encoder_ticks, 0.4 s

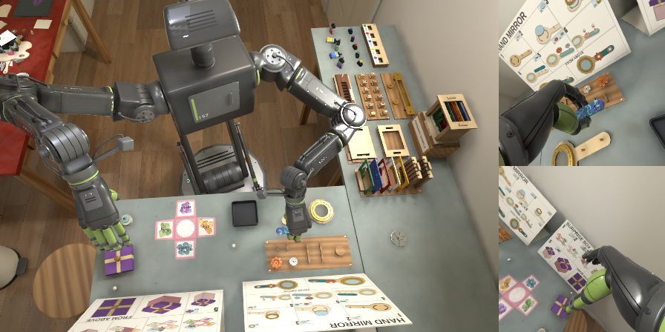R joints 0 123 31 106 112 -74 34, 411 -339 1221, -1 1 -100, 100 -5 -1, 96, tips 15 -12 123, 21 106 124, 4 106 125, -13 107 122, -28 104 102. L joints 72 37 -81 107 43 -74 63, 522 95 881, 1 1 -100, -99 17 -1, 20, tips 15 -28 124, 24 -62 125, 6 -64 125, -10 -41 57, -21 -40 52. Torso joints 390. Base. Camera 711 -146 1940, -40 17 -90, 38 92 1
2046,3448,2397,3255,3317,1204,2440,96,15,-12,123,21,106,124,4,106,125,-13,107,122,-28,104,102,2867,2468,1129,3264,2535,1209,2761,20,15,-28,124,24,-62,125,6,-64,125,-10,-41,57,-21,-40,52,390,0,0,2048

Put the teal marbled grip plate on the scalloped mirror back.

2043,3449,2396,3254,3316,1206,2440,96,15,-12,123,21,106,124,4,106,125,-13,107,122,-28,104,102,2825,2569,1113,3383,2482,1167,2872,5,16,-39,121,23,-56,123,6,-60,124,-11,-42,57,-21,-41,51,391,0,0,2048
